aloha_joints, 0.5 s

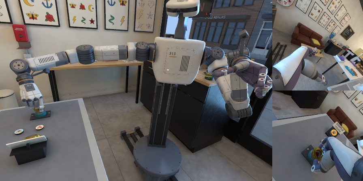R joints 64 80 -77 31 135 -87 -103, 387 -723 39, 0 0 -100, 66 75 0, 27, tips 16 18 107, 16 75 107, 6 45 62, -10 43 56, -22 42 51. L joints 42 17 -21 132 17 -85 101, 560 68 328, 52 -80 -29, -84 -53 -4, 96, tips 15 12 123, 21 -106 124, 4 -106 125, -13 -107 122, -28 -104 102. Torso joints 677. Base. Camera 969 -234 449, -91 -1 -41, -4 100 7
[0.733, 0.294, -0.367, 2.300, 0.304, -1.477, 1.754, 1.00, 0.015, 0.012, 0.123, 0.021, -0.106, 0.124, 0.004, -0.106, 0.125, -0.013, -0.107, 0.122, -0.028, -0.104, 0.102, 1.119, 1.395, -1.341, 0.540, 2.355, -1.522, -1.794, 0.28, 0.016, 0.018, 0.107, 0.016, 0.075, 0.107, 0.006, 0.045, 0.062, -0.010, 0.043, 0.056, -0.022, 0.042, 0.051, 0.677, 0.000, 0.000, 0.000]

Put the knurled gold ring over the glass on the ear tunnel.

[0.734, 0.294, -0.367, 2.303, 0.304, -1.479, 1.755, 1.00, 0.015, 0.012, 0.123, 0.021, -0.106, 0.124, 0.004, -0.106, 0.125, -0.013, -0.107, 0.122, -0.028, -0.104, 0.102, 1.044, 1.485, -1.336, 0.703, 2.428, -1.357, -1.663, 0.12, 0.017, 0.024, 0.106, 0.017, 0.070, 0.106, 0.006, 0.045, 0.062, -0.011, 0.044, 0.055, -0.021, 0.041, 0.052, 0.677, 0.000, 0.000, 0.000]
